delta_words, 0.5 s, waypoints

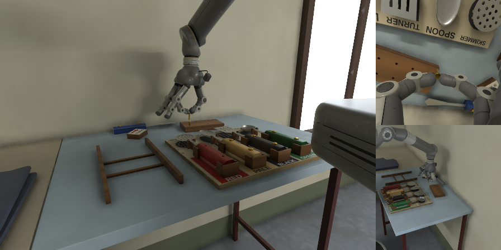R 0 165 800, -7 100 -4, -81 -8 -58, 4, tips 0 -16 159, 30 112 167, 0 12 160, -30 113 166. Camera 248, -1 26 97, 100 2 0

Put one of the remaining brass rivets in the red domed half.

R right 19 up 8 near 123 tipaway 0 close 4t500503499i500498501m500497498r500504497
